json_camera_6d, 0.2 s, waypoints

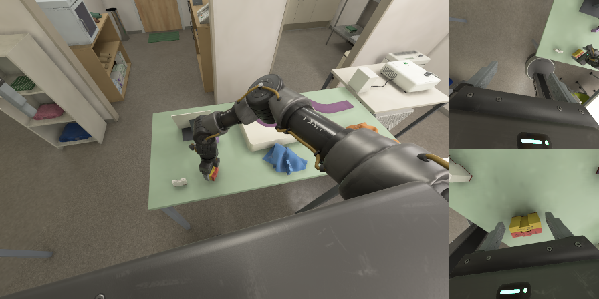R -67 99 797, 0 56 83, 32 -79 53, 84. L -487 -76 356, 0 56 83, 98 -17 12, 104. Base. Head -14 56. Camera 1543, 0 -56 -83
{"right": {"position": [-0.067, 0.099, 0.797], "rotation": [-0.949, -0.260, 0.180, 0.316, -0.787, 0.529], "gripper": 0.084}, "left": {"position": [-0.487, -0.076, 0.356], "rotation": [-0.210, -0.811, 0.546, 0.978, -0.174, 0.118], "gripper": 0.104}, "base": [0.000, 0.000, 0.000], "head": [-0.246, 0.979]}

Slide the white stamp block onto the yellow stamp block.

{"right": {"position": [-0.048, 0.065, 0.778], "rotation": [-0.954, -0.246, 0.171, 0.300, -0.792, 0.532], "gripper": 0.084}, "left": {"position": [-0.457, -0.064, 0.384], "rotation": [-0.072, -0.827, 0.557, 0.997, -0.059, 0.041], "gripper": 0.084}, "base": [0.000, 0.000, 0.000], "head": [-0.243, 0.978]}
